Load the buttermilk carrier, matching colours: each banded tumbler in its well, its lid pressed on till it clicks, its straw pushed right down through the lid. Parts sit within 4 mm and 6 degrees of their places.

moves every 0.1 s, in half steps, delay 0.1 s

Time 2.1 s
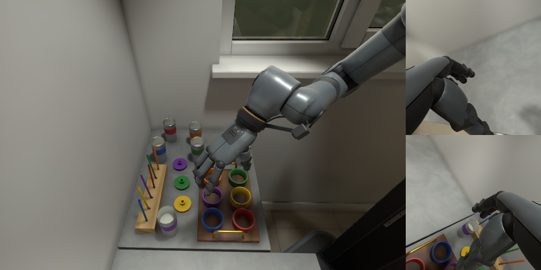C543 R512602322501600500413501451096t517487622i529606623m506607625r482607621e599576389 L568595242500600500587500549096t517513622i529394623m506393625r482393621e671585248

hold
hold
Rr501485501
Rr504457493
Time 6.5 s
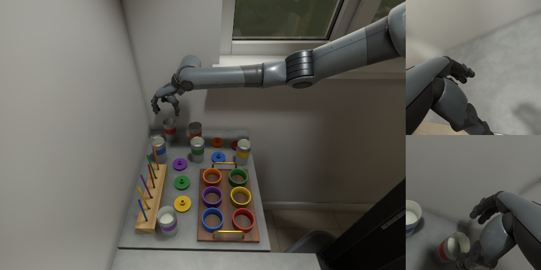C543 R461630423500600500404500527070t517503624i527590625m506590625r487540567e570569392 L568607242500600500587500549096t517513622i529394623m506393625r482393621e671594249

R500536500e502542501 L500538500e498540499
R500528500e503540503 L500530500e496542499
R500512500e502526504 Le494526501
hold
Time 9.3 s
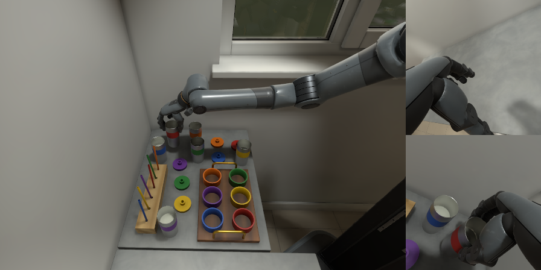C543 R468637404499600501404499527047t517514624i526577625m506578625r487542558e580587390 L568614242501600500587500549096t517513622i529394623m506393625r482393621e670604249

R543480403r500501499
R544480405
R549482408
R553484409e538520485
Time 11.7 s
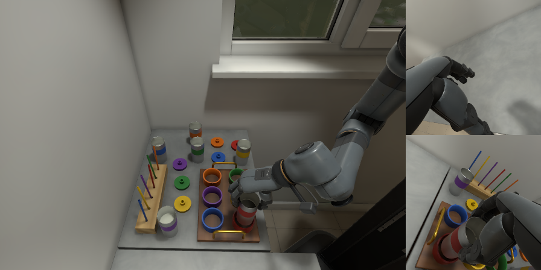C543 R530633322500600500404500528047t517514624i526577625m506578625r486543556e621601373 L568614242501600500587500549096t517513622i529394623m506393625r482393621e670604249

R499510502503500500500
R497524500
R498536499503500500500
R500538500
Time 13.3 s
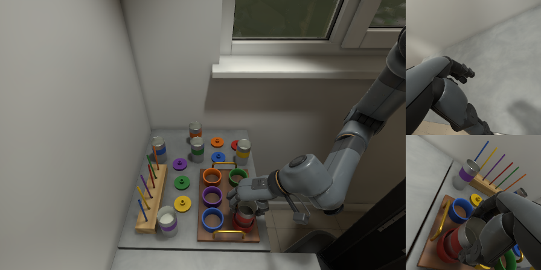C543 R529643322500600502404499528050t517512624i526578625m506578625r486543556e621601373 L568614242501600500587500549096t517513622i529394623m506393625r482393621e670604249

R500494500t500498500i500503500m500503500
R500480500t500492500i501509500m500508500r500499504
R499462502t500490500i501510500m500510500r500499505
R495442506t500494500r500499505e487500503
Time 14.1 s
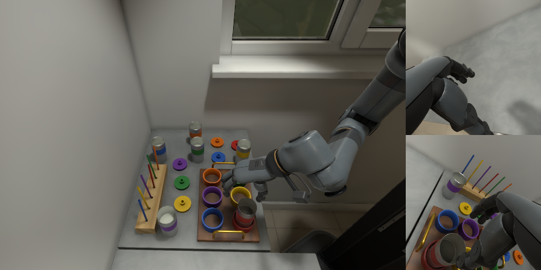C543 R524626327500600501404499528070t517503624i527590625m506590625r487541565e617602373 L568614242500600500587500549096t517513622i529394623m506393625r482393621e671604249

R429492571500506500500r500500501e461496512
R427504574500506500500e462496515
R425508573499504502500
R427512574502506501500
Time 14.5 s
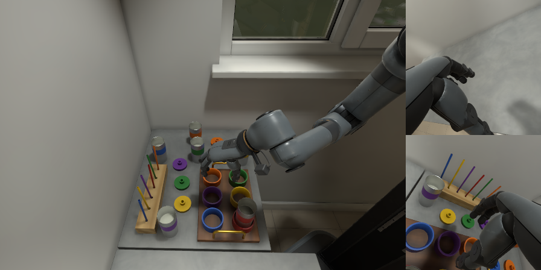C543 R508625342501600501405500532070t517503624i527590625m506590625r487540566e609601376 L568614242500600500587500549096t517513622i529394623m506393625r482393621e671604249

R427514574502506501500
R426514571499506502500
R425514570499506502500
R423514572502506501500e448484517
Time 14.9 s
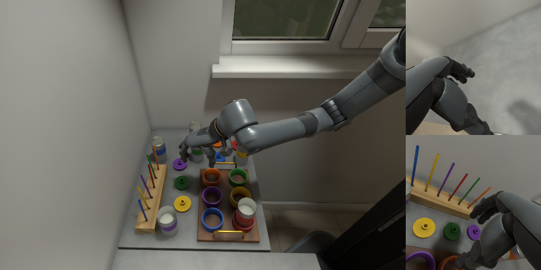C543 R492628358501600500407500536070t517503624i527590625m506590625r487540566e600600378 L568614242500600500587500549096t517513622i529394623m506393625r482393621e671604249

R423514572502506501500
R425516570
R425518570500504503500
R426518569500506503500
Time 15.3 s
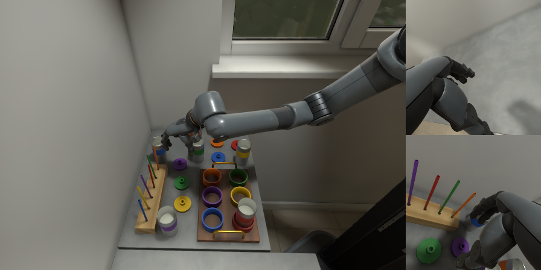C543 R476632373501600501408500539070t517503624i527590625m506590625r487540566e587596381 L568614242500600500587500549096t517513622i529394623m506393625r482393621e671604249

R426520569502506501500
R428520566502504501500
R434518562
R451514548502502501500
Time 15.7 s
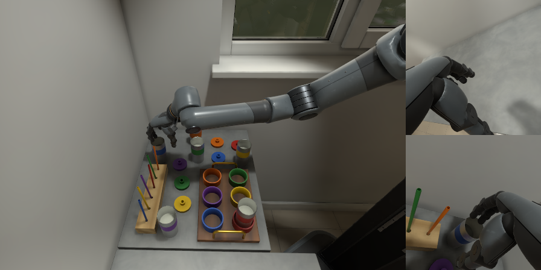C543 R460636388500600500410500543070t517503624i527590625m506590625r487540566e574590380 L568614242500600500587500549096t517513622i529394623m506393625r482393621e671604249

R469510529
R486504514
hold
hold
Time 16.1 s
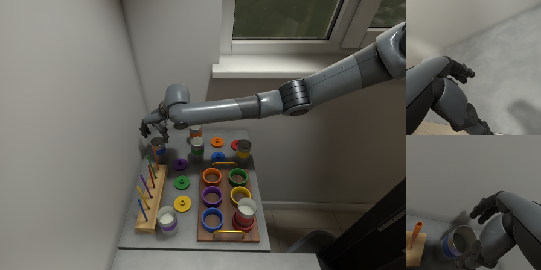C543 R453637394500600501410500543070t517503624i527590625m506590625r487540566e565585379 L568614242500600500587500549096t517513622i529394623m506393625r482393621e671604249

R501502498
R498504499t500501500i500497500m500497500
R498514499t500507500i499492500m500492500
R500526500499502502500t500510500i499488500m500488500
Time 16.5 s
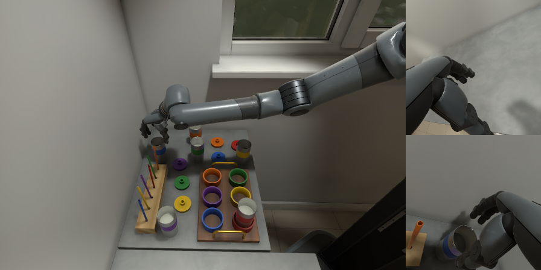C543 R453638394500600501410499543069t517504624i527588625m506589625r487540566e565585378 L568614242500600500587500549096t517513622i529394623m506393625r482393621e670604249

R503536500t500510500i499488500m500488500
R500538500500500500500t500509500i499494500m500493500
R500536500t500504500i500501500m500494500
R501530498t501501500i500499500m500498499
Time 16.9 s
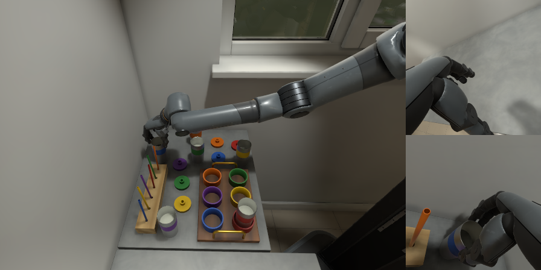C543 R453645394499600501410499544049t516513624i526578625m506578625r487540566e565585377 L568614242500600500587500549096t517513622i529394623m506393625r482393621e670604249

R501518498t501505499i500496499m500496498r500500498
R500508500t501509499i499492499m500494498r500500497
Rt501510499m500495499
Rt501512499i499493499m500493499r500500497
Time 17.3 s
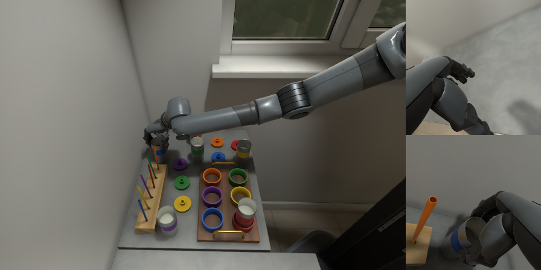C543 R453648394500600501410499544047t517513624i526577624m506577624r487541564e564585375 L568614242500600500587500549096t517513622i529394623m506393625r482393621e670604249

Rr500500497
Rt500512499
Rr500500497
hold
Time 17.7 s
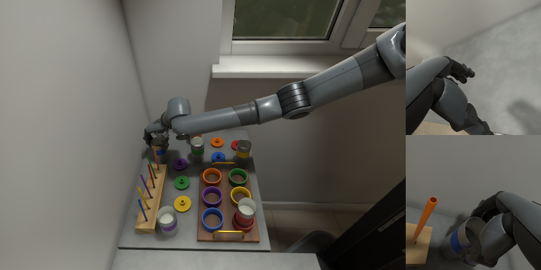C543 R453648394500600501410499544047t517513624i526577624m506576624r487541561e564585375 L568614242500600500587500549096t517513622i529394623m506393625r482393621e670604249

R501498498
R504490498r500501498
R507476495
R520456485500498500500
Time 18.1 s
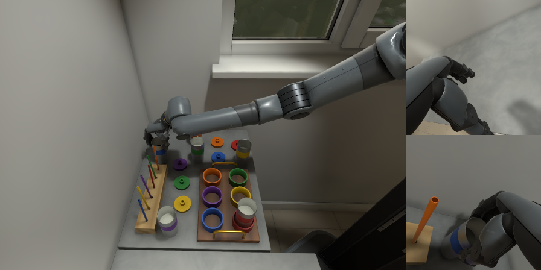C543 R454647393500600501410500544047t516513624i526576624m506576624r487541558e565585376 L568614242501600500587500549096t517513622i529394623m506393625r482393621e670604249

R534442474t501512499m500494499r500501498
R550432461500496500500e554520529
R557424449500494500500
R563434435500494500500
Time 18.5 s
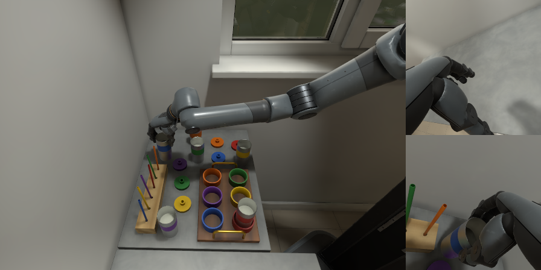C543 R462635387499600501409499542047t516513624i526576624m506576625r486542556e573589380 L568614242501600500587500549096t517513622i529394623m506393625r482393621e670604249

R565450424500494500500
R562472414498494499500
R560488407500492497500
R560500404501492498500
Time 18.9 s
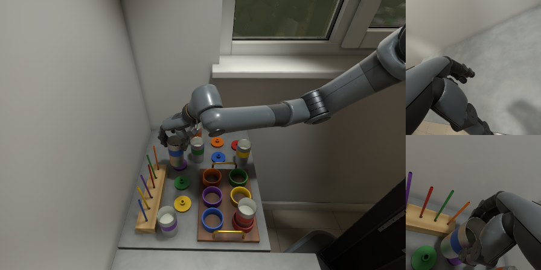C543 R476626370499600500407499537047t516513624i526576624m506576625r486542556e585594381 L568614242501600500587500549096t517513622i529394623m506393625r482393621e670604249

R558506403500492500500e535520482
R557510405498492499500e531516481
R557510405498494499500e530516476
R559512406500494500500e528514472
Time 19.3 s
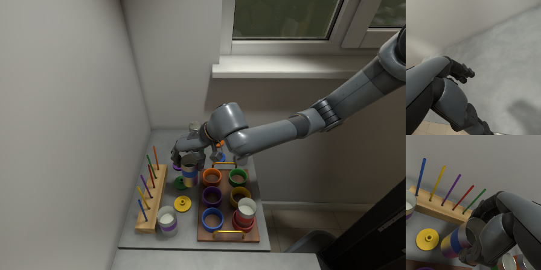C543 R489628349499600501405499532047t516513624i526576624m506576625r486542556e593599377 L568614242501600500587500549096t517513622i529394623m506393625r482393621e670604249

R559514406501494498500e527514470
R554514412498494499500e523512472
R548516423498496499500e520510475
R537514442
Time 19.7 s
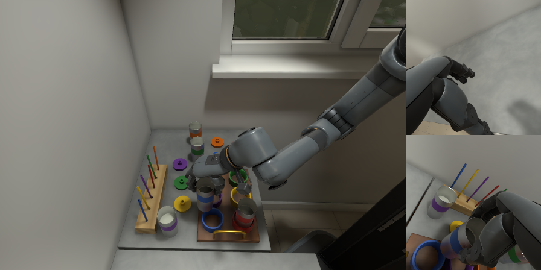C543 R501631330499600500404499528047t516513624i526576624m506576625r486542556e599602371 L568614242501600500587500549096t517513622i529394623m506393625r482393621e670604249

R523510462500498500500
R512504482
R504500495
hold
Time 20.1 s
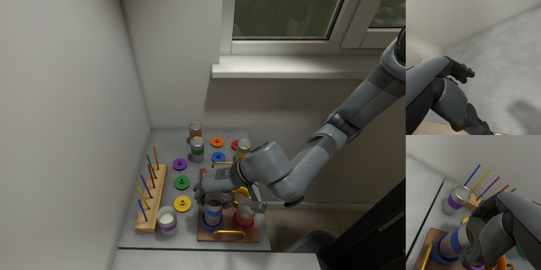C543 R505633323499600501404499527047t516513624i526576624m506576625r486542556e601603368 L568614242501600500587500549096t517513622i529394623m506393625r482393621e670604249

hold
hold
hold
hold
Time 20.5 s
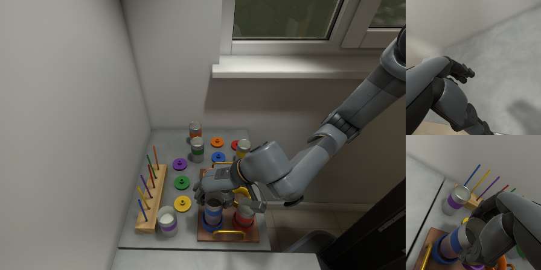C543 R505633323499600501404499527047t516513624i526576624m506576625r486542556e601603368 L568614242501600500587500549096t517513622i529394623m506393625r482393621e671604249

R498510499501500498500
R498524499504500498500
R498536499504500498500
R500540500
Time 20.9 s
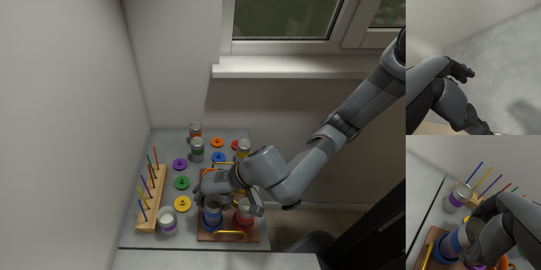C543 R505637323500600502404500527047t516513624i526576624m506576625r486542556e601603367 L568614242500600500587500549096t517513622i529394623m506393625r482393621e671604249

R501532498
R501520498
R500510500
hold
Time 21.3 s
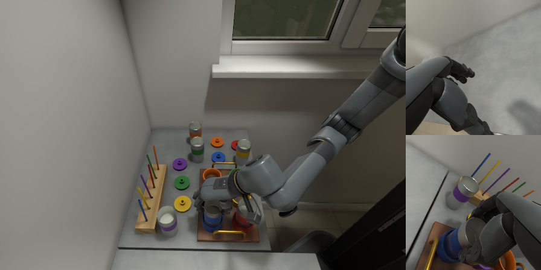C543 R505643323501600503404500527047t516513624i526576624m506576625r486542556e602603367 L568614242501600500587500549096t517513622i529394623m506393625r482393621e671604249

hold
Rt501506500i500497500m500497500
R502498501t499500500i500499500m500499500
Rt500499500i500501500m500501500
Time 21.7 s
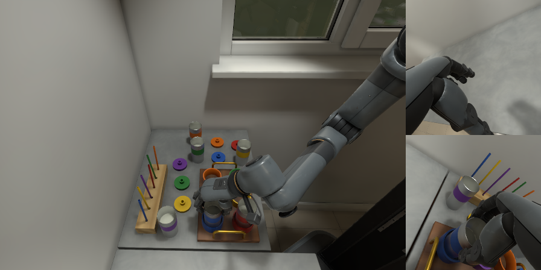C543 R505643323500600503404500527048t517512624i526577624m506576625r486542556e602603367 L568614242500600500587500549096t517513622i529394623m506393625r482393621e671604249

R500498500t500499500i500502500m500502500
R500496500t500498500i500503500m500503500
R500496500t500498500i500503500m500503500
Rt500492500i501509500m500510500r500499504
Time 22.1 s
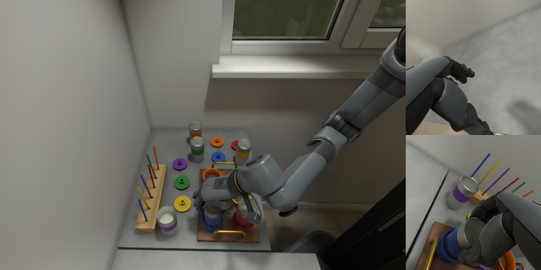C543 R505642323501600503404500527052t516510624i526579624m506579625r486542556e602603367 L568614242500600500587500549096t517513622i529394623m506393625r482393621e671604249

Rt501492499i501510500m500511499r500498506
Rt501495499r500497507
Rt500499500m500504500r500499506
R500498500r500500505
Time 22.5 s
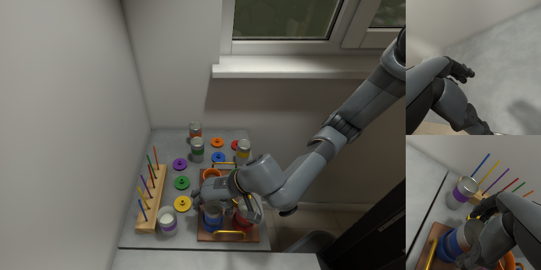C543 R505642323501600503404500527070t517503623i527589624m506589624r487540563e602603367 L568614242500600500587500549096t517513622i529394623m506393625r482393621e671604249

R500490500i500501500e497490503 L500490500e500490500
R500474500e497474503 L500474500e500474500
R500458500e499460502 L500458500e498462499
R500450500e497456500 L500450500e496458499
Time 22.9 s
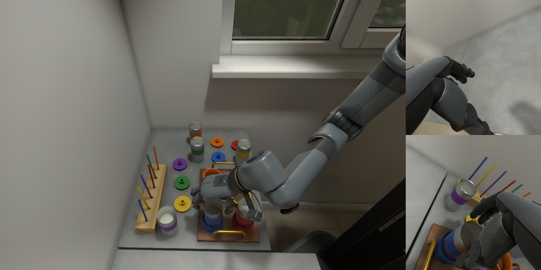C543 R505638323501600503404500527070t516503624i527590624m506590625r487540566e601601367 L568610242501600500587500549096t517513622i529394623m506393625r482393621e670602249

R500450500e498458499 L500450500e496458499
R500454500e500458500 L500454500e497458500
R500458500e500458500 L500458500e500458500
R500464500e502458501 L500462500e503458500
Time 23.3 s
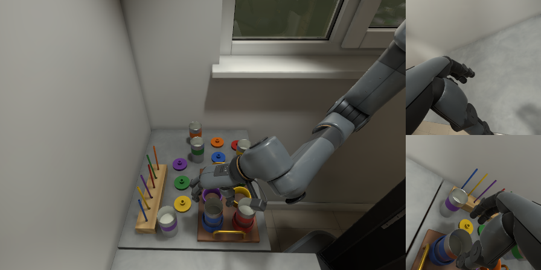C543 R505628323500600503404500527070t516503624i527590624m506590625r487540567e601591367 L568600242500600500587500549096t517513622i529394623m506393625r482393621e669593248

R502476501e502460501 L500474500e508460499
R502490501
hold
hold
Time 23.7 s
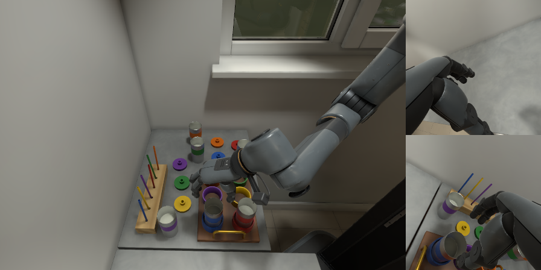C543 R505623323501600503404500527070t516503624i527590624m506590625r487540567e601584368 L568595242501600500587500549096t517513622i529394623m506393625r482393621e671585248

hold
hold
R487504497500502500500
R470512496500508500500
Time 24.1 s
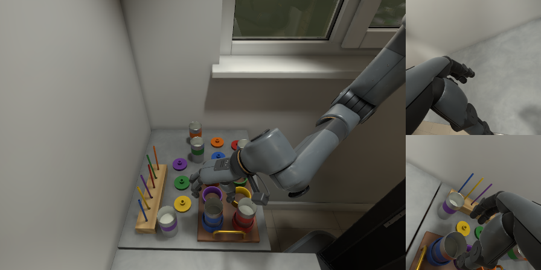C543 R505624323501600503404500527070t516503624i527590624m506590625r487540567e601584368 L568595242501600500587500549096t517513622i529394623m506393625r482393621e670585248

R448522494499514502500
R428530490499520502500
R415534490497528500500
R412534490497530500500
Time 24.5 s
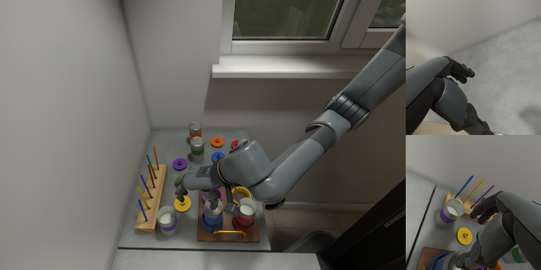C543 R492629321501600502408500539070t516503624i527590624m506590625r487540567e593584361 L568595242500600500587500549096t517513622i529394623m506393625r482393621e670585248

R418534490499528502500
R427530492499524502500
R445522494499516502500
R464514497500510503500
